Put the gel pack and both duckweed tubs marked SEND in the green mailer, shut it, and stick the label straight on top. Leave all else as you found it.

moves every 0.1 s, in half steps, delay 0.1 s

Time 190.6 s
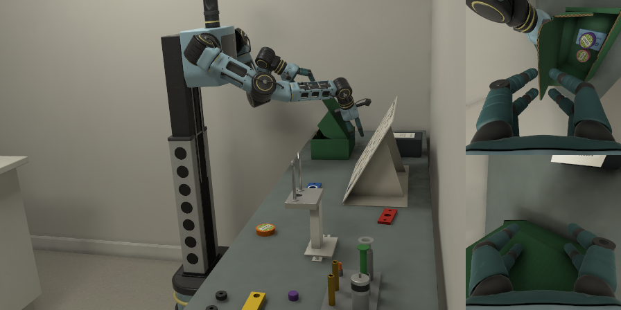C515 R617627772532583547501549413071t518456631i519544631m481543631r481456630e523572738 L576581782581559499443579520016t519516631i519484631m481484631r481516631e524596842

Rr500500501
Rr500499501
hold
hold
R498498504 L499502503
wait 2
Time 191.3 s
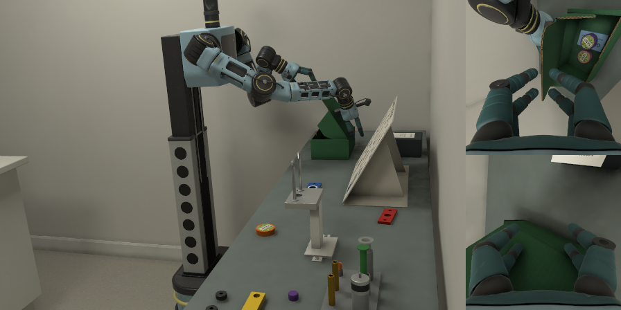C515 R616627772532583547501549413071t518456631i519544631m481543631r481456631e523571738 L576581782581559498443580520016t519516631i519484631m481484631r481516631e524596842

hold
hold
R494498499502504499500 L509502496501500502500
R491498497502508499500 L519506490502500503500
R491498494503508501500 L526510488
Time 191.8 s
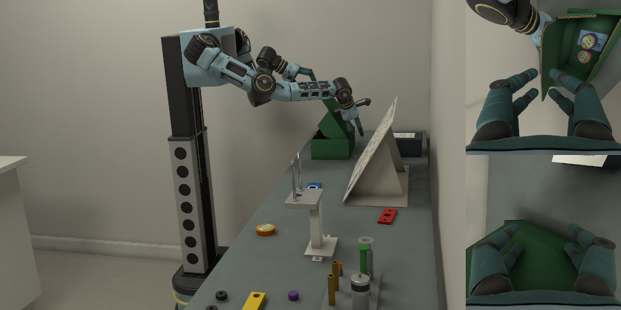C515 R616626772532582547500550413071t518456631i519544631m481543631r481456631e522572738 L577581781581559498442579520016t519516631i519484631m481484631r481516631e524596842

R492498496502506499500 L526516488t500495500i500505500m500505500r500496500
L525522491
L522524493t500494500i500505500m500505500r500496500
L513522498t500494500i500505500m500506500r500496500
Rm500501500 L499518503499502498500t500494500i500505500m500506500r500496500
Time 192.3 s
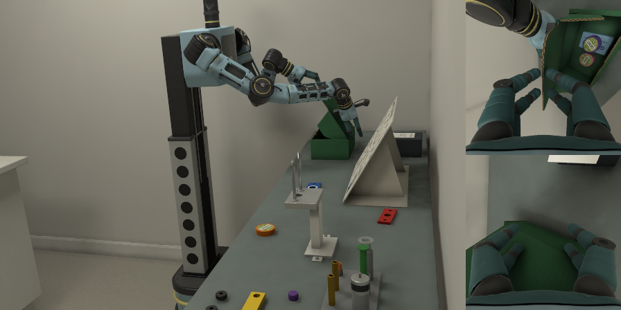C515 R616626771534582547498550414071t518456631i519544631m481543631r481456631e521574737 L582585779580560499442579520004t519509631i519489631m481490631r481512631e525595842

Rr500500499 L481524508495500484500t500495500i500505500m500506500r500496500
L467532512490500471500t500500499i500501499m500501499r500496500
L459540515485500459500t500501499m500500499r500496500
L459546515484502453500t500499499i500503499m500502499
L463548513483502452500t500495498i500508497m500508497r500497498
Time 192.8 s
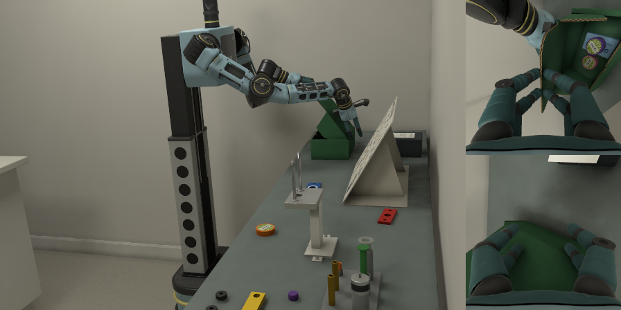C515 R615626771534582547498550414071t518456631i519544631m481544631r481456631e521574737 L577590781589545496456589515002t519507631i519489632m481491631r481506631e521599852

L466548510484502451500t500493498i500511496m500512496r500494497e490510572
Rr500500501 L472550509484502451500m500511496e495506558
L476552507483502449500e499502546
L482554505481502450500t500493498i500511496m500511496e500500533
L483556504481502450500i500513495m500512495r500494497e503500519
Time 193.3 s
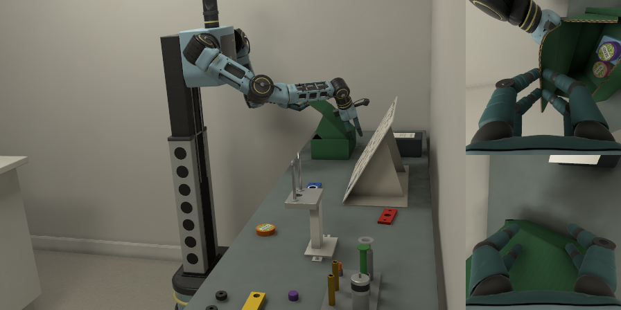C515 R616626771534582547498550413071t518456631i519544631m481546631r481456631e521574737 L572598783599512493488599505000t518505631i519490632m481492631r481505630e519600863

L489556502483502452500
Rm500497501 L493554500484502453500
Rm500496501 L499552498489502464500
Rm500495501 L501550497
L501544497
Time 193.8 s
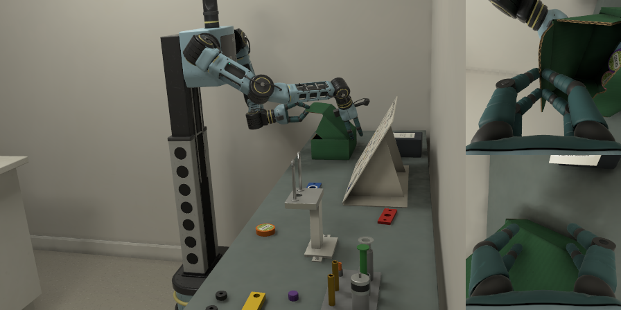C515 R616626771534582546499550413071t518456631i519544631m481546631r481456631e521574737 L570607784598484493516599495000t518505631i519490632m481493631r481505630e519601862

R497502502501500502500m500495500 L501540497500502500500t500496498i500510496m500508497r500496498
R496502505498494501500m500495500 L501536497503502512500t500498499i500503499m500502499r500498499
R493502507494488502500m500495500 L503534498508502523500t500501500i500499500m500498500r500501500
R493502507494486502500 L503532498511500536500t500503500i500497500m500496500r500502500
R493502507494488502500 L503530498514500543500t500501500i500501500m500499500r500500499
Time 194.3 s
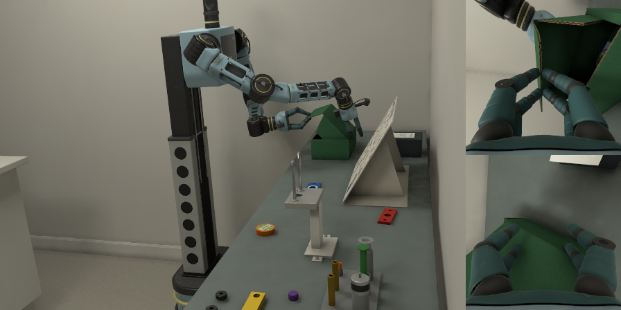C515 R615627771531583546503548412071t518456631i519544631m481545631r481456631e522573737 L571615783599491492508600498004t518506631i519486633m481491631r481507630e518601862

R494500506497492502500 L502526499515500548500t500502500i500500499m500498500r500502500
R493500504496494501500 L502524499516500549500t500507500i500497499m500494500r500506500
R495500503496494501500m500496500 L503520501517500551500t500514500i500491498m500489500r500512501e495500503
R495502503496494501500 L504518499517500551500i500492497
R495502503494492502500m500496500r500501499 L506514498517500551500t500507500
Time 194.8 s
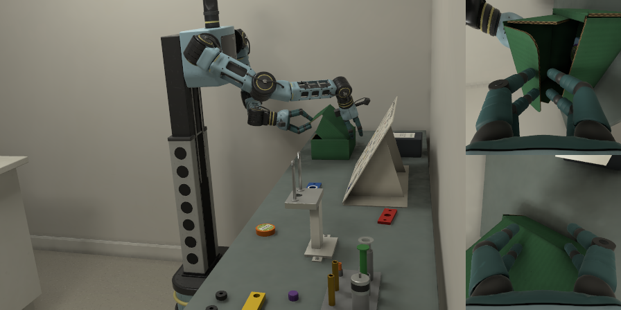C515 R615627772529584545507545411071t518456631i519544631m481543631r481455631e524571739 L571620783597524493477597508024t518518631i519478631m481483631r481516630e515601863

R493502504494492502500 L506512498516500549500r500504501
R493502504493492500500m500498500 L508510497515500548500
R492504506493490500500m500499500r500502500 L508508497515500545500
R491504504490490499500 L508510497513500542500i500500501
R491506504488488500500m500501500 L506512498513500537500i500501502
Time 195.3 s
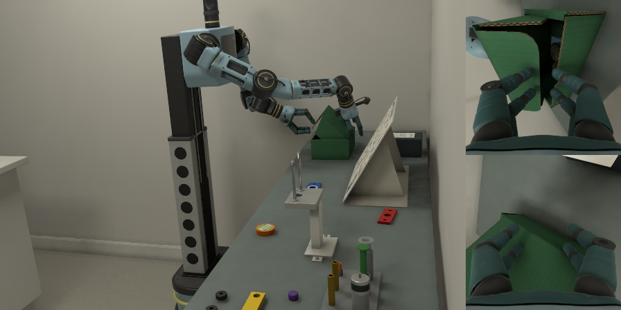C515 R615627773526586544511542410071t518456631i519544631m481541631r481455630e525569740 L572623783585553497449584518027t518520631i519477629m481480631r481520631e515601860

R491506504486488500500m500502500 L506516498510500529500
R492506506486486500500m500503500r500503501 L506518498507500522500
R492506506486488500500r500504501 L504522499
R492508506487490499500 L504522499
R492508506487492499500r500505501 L503522501i500493503
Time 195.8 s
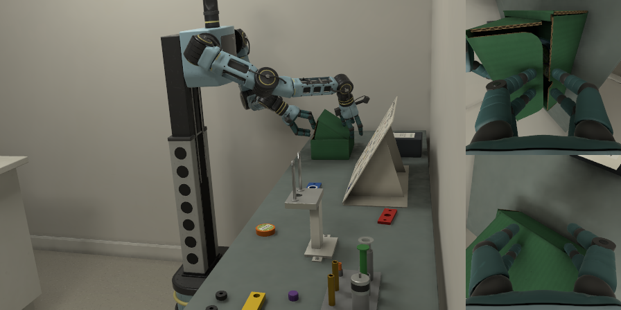C515 R614627773524589539517536408071t518456631i519544631m481544631r481454631e526568741 L573627782576564499437575522022t518520631i519483630m481480631r481520631e515601857

R491508504489492498500 L503522501
R491508504490492499500r500505501 L503520501i500491503
R492510503492494498500r500505501 L501518502i500491503
L498512501i500490503
Rr500506501 L495508503i500490502
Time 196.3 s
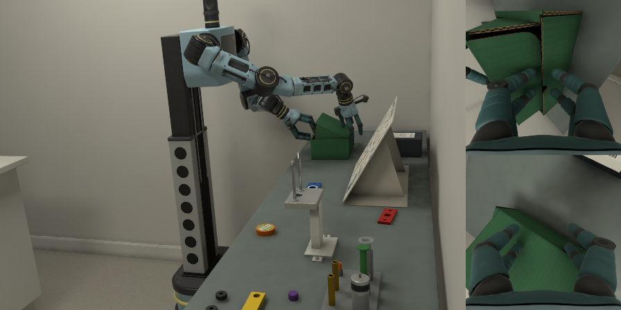C515 R614627774523591536520532407071t518456631i519544631m481544631r481455631e526568742 L573631782576565499437574522023t518520631i519481631m481480631r481520631e514601857

L489502505
L481498508i500491501e500500507
L472494511
Rr500507501 L467490512
L473490510
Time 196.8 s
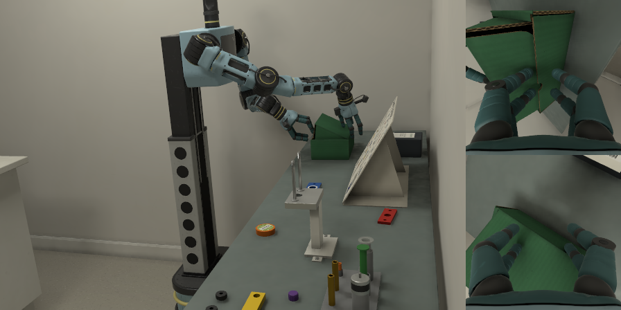C515 R614627774523591536520532407071t518456631i519544631m481544631r481455631e526567742 L569631784576565499437575522030t518520631i519474632m481480631r481520631e513602859

L483494507i500504500
Li500507499
Rr500507501 Li500507499
hold
Rr500508501
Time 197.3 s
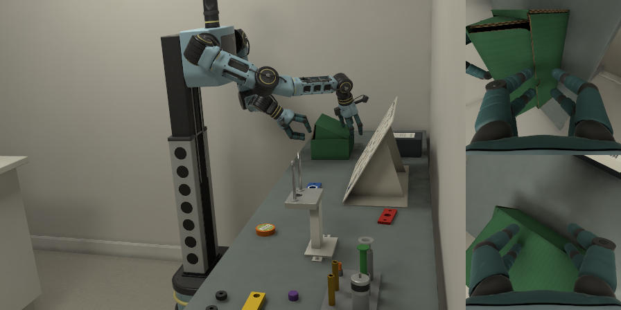C515 R614627774523591536520532407071t518456631i519544631m481544631r481455631e526567742 L567630784576565499437575522025t518520631i519479632m481480631r481520631e513602860

R494504499
R499486498r500508500
R503468498494498499500t500503500i500497500m500497500
R497452502489504495500t500504500i500494500m500495500r500505500
R482444509487510492500t500507500i500490500m500491500r500505500e480522463 L496498501
R458448523481518486500t500508499i500488499m500488499r500507499e463546450 L491498504
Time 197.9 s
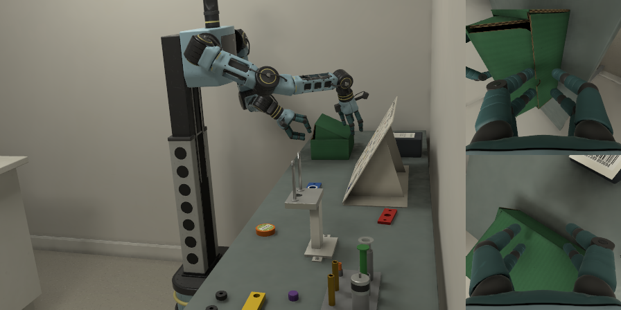C515 R614622774525592532519527406062t518460631i519539631m481539631r481462631e525568740 L567630784576565499437575522025t518520631i519479632m481480631r481520631e513602860

R435456533476524482500t500509500i500495500m500492500r500505500e454552451 L483496504
R422460542473528477500t500505500i500495500m500495500r500505500 L478496507
R417462545472532475500t500509500i500495500m500495500r500510500 L477496508
R418464547472532475500t500505500m500495500r500505500 L475496509
R423470543473532477500t500505500i500495500m500495500r500505500 L477496508
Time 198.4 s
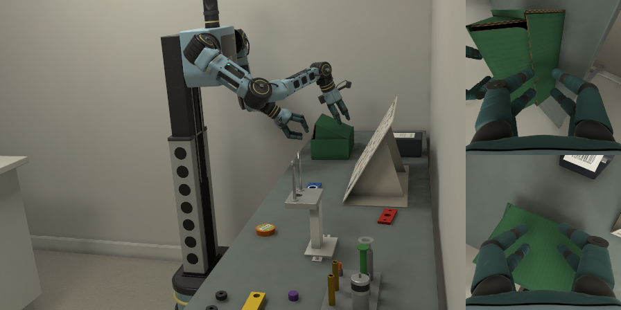C515 R601614780541591509504509400040t519472631i519529631m481529631r481472631e517578733 L564629785576564499437575522025t518520631i519479632m481480631r481520631e511602861

R437488535480524484500t500504500i500495500m500495500r500504500 L476496507
R451510523i500495500m500495500r500504500 L477496505
R464530514494506499500t500503500i500495499m500495499r500506499 L482496505
R472540509498502504500t500499500i500499500m500499500r500501500
R477544508500500507500t500503500i500495499m500495499r500506499e492510503
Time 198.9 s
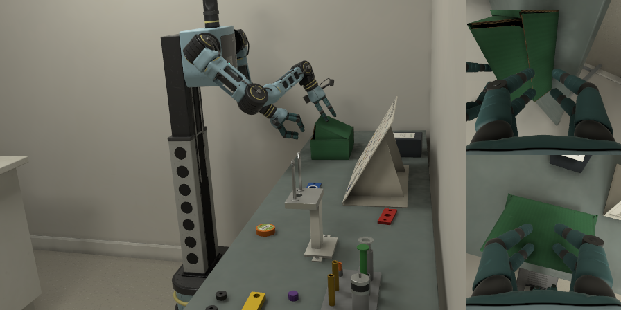C515 R592615785547588497494500400030t519477631i519523631m481523631r481477631e513582734 L560629787576565499437575522025t518520631i519479632m481480631r481520631e509602862

R480550506499500510500t500500501i500500501m500500501r500499500
R484552505500500512500
R488554503500500512500t500499500
R491548504i500501500m500501500r500498501
R492540503
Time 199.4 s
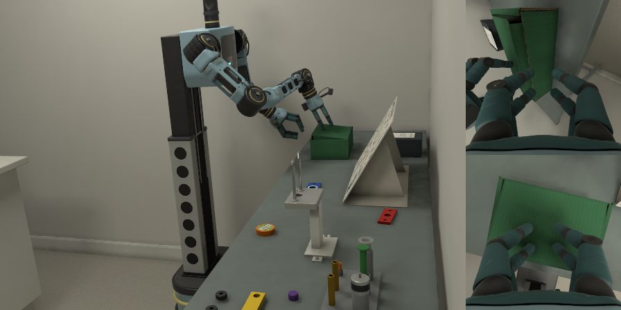C515 R589625786541591497494500400030t519477631i519523631m481523631r481478631e512584735 L560629787576565499437575522025t518520631i519479632m481480631r481520631e509602862

R494526502499500503500r500498501
R496512501
R496484498
R498458489
R496438462e503486465
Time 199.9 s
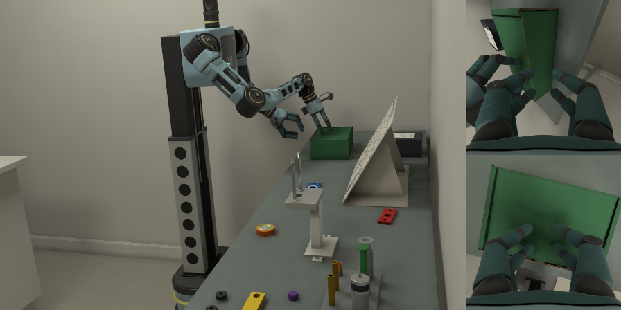C515 R589626786540592497494500400030t519477631i519523631m481523631r481476631e511585735 L560629787576565499437575522025t518520631i519479632m481480631r481520631e509602862

R492428429r500501500e495484441
R488428398e484482422
R485428383e476482413 L503496498
R484428374e471478412 L537484490499504498500
R485428371 L574468482496506498500
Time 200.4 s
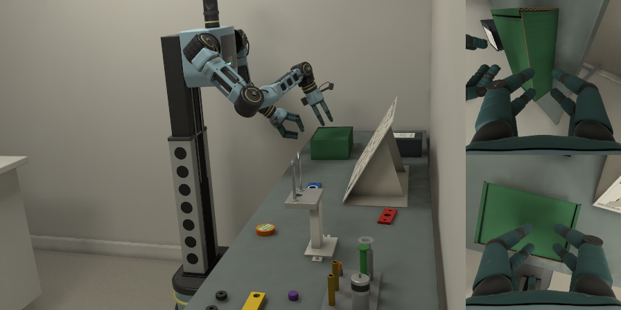C515 R587613768541591497494500400030t519477631i519523631m481523631r481477631e508582722 L561628786576565499437575522025t518520631i519479632m481480631r481520631e510602862

R484428370 L606456476492510496500
R484428370 L621450473489510495500t500499500i500501500
R484428370 L626446472489512495500e571482480
R484426370 L627444471491512494500e574478478
R484426370 L627444471491512494500e574474478
